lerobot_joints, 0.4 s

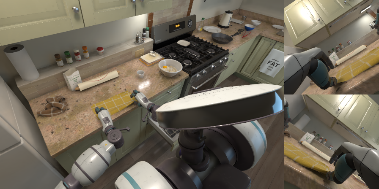R joints 41 53 -48 130 -32 -61 80, 666 -190 965, 74 -1 -67, 67 0 74, 31, tips 21 32 153, 30 84 155, 6 84 154. L joints 61 45 -72 128 -34 -76 84, 670 79 968, 75 -1 -66, -66 1 -75, 31, tips 21 -32 153, 30 -84 155, 6 -84 154. Torso joints 487. Base. Camera 34 264 1796, 54 -45 -71, -61 -79 4
{"right_j1.pos": 40.8, "right_j2.pos": 53.1, "right_j3.pos": -48.4, "right_j4.pos": 130.5, "right_j5.pos": -32.2, "right_j6.pos": -61.3, "right_j7.pos": 79.7, "right_grip.pos": 26, "right_thumb_x.pos": 21.4, "right_thumb_y.pos": 32.1, "right_thumb_z.pos": 153.1, "right_index_x.pos": 29.8, "right_index_y.pos": 83.9, "right_index_z.pos": 154.8, "right_middle_x.pos": 5.5, "right_middle_y.pos": 83.9, "right_middle_z.pos": 154.1, "left_j1.pos": 60.9, "left_j2.pos": 44.8, "left_j3.pos": -72.4, "left_j4.pos": 128.0, "left_j5.pos": -34.0, "left_j6.pos": -75.9, "left_j7.pos": 84.2, "left_grip.pos": 26, "left_thumb_x.pos": 21.1, "left_thumb_y.pos": -32.2, "left_thumb_z.pos": 153.0, "left_index_x.pos": 29.8, "left_index_y.pos": -84.0, "left_index_z.pos": 154.5, "left_middle_x.pos": 6.0, "left_middle_y.pos": -84.1, "left_middle_z.pos": 154.2, "t1.pos": 487.3, "forward.pos": 0.0, "left.pos": 0.0, "turn_left.pos": 0.0}

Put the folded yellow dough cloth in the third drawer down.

{"right_j1.pos": 40.5, "right_j2.pos": 54.6, "right_j3.pos": -47.8, "right_j4.pos": 134.4, "right_j5.pos": -30.7, "right_j6.pos": -63.7, "right_j7.pos": 78.5, "right_grip.pos": 26, "right_thumb_x.pos": 21.7, "right_thumb_y.pos": 31.7, "right_thumb_z.pos": 152.8, "right_index_x.pos": 29.7, "right_index_y.pos": 84.6, "right_index_z.pos": 153.9, "right_middle_x.pos": 5.5, "right_middle_y.pos": 84.8, "right_middle_z.pos": 154.5, "left_j1.pos": 61.6, "left_j2.pos": 45.9, "left_j3.pos": -72.7, "left_j4.pos": 132.0, "left_j5.pos": -33.0, "left_j6.pos": -78.3, "left_j7.pos": 82.8, "left_grip.pos": 26, "left_thumb_x.pos": 21.2, "left_thumb_y.pos": -31.7, "left_thumb_z.pos": 153.2, "left_index_x.pos": 29.8, "left_index_y.pos": -84.3, "left_index_z.pos": 154.4, "left_middle_x.pos": 5.9, "left_middle_y.pos": -84.7, "left_middle_z.pos": 154.2, "t1.pos": 487.4, "forward.pos": -0.1, "left.pos": -0.2, "turn_left.pos": 0.0}
